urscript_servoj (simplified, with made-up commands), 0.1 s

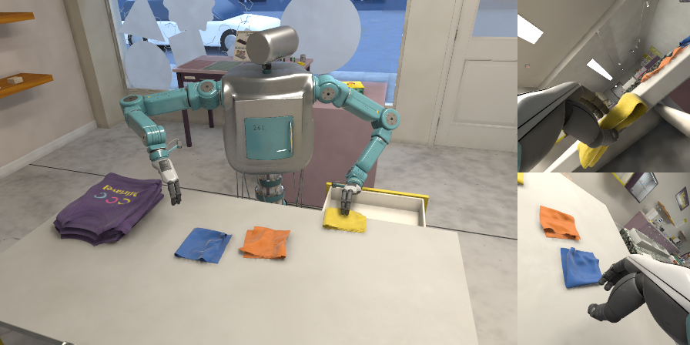R joints 64 83 -61 117 77 -50 12, 471 -351 937, 0 0 -100, 91 41 0, 40, tips 15 19 124, 22 74 125, 4 74 125. L joints 2 65 -50 110 -97 -41 144, 429 261 803, 72 -27 -64, -60 23 -77, 34, tips 16 -24 124, 21 -71 125, 4 -74 125. Torso joints 277. Base. Camera 1570 -64 1618, -88 1 -48, 3 100 -4
right: servoj([1.1145, 1.4407, -1.0663, 2.0384, 1.3378, -0.8807, 0.2075])
right: rq_move(149)
right: set_thumb([0.015, 0.019, 0.124])
right: set_index([0.022, 0.074, 0.125])
right: set_middle([0.004, 0.074, 0.125])
left: servoj([0.0410, 1.1273, -0.8730, 1.9229, -1.6998, -0.7116, 2.5087])
left: rq_move(165)
left: set_thumb([0.016, -0.024, 0.124])
left: set_index([0.021, -0.071, 0.125])
left: set_middle([0.004, -0.074, 0.125])
set_torso([0.277])
set_base([0.000, 0.000, 0.0000])

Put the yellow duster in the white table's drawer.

right: set_thumb([0.016, 0.019, 0.124])
right: set_middle([0.004, 0.073, 0.125])
left: servoj([0.0353, 1.1344, -0.8727, 1.9286, -1.7000, -0.7175, 2.5106])
left: rq_move(205)
left: set_thumb([0.016, -0.031, 0.122])
left: set_index([0.021, -0.065, 0.124])
left: set_middle([0.004, -0.069, 0.124])
set_base([0.000, 0.000, -0.0002])
